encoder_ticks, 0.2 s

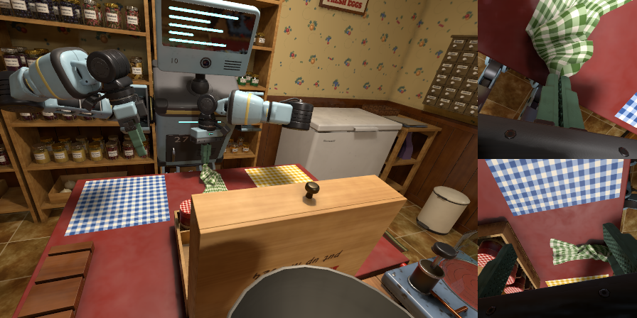R joints 150 58 -85 117 -60 93 153, 419 -215 185, 5 26 -96, -100 -2 -6, 100. L joints 136 12 -83 128 -81 91 -43, 312 -5 64, 12 -5 -99, 34 -94 9, 2. Torso joints 311. Base. Camera 1062 -180 468, -83 34 -45, 33 94 11
3758,2706,1086,3381,1371,3102,3790,100,3599,2184,1108,3509,1123,3078,1564,2,311,0,0,2048

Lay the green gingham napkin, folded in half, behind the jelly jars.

3758,2706,1086,3381,1371,3102,3790,100,3578,2176,1092,3526,1102,3062,1587,0,311,0,0,2048
